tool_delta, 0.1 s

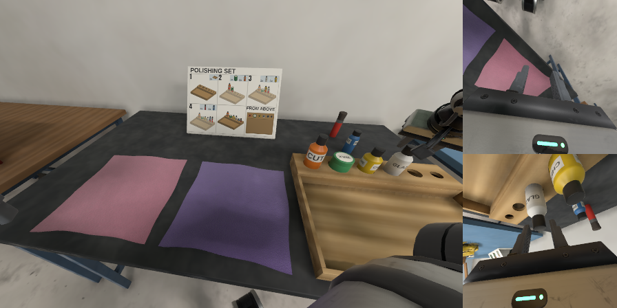R 498 249 340, 41 79 45, -74 -1 68, 38. L -337 196 101, 0 100 0, -91 0 -41, 44. Base. Head -24 39. Camera 397, 0 63 78, 100 0 0

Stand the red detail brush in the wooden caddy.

R479519490498500498505 L500500500 B500500500 E501500
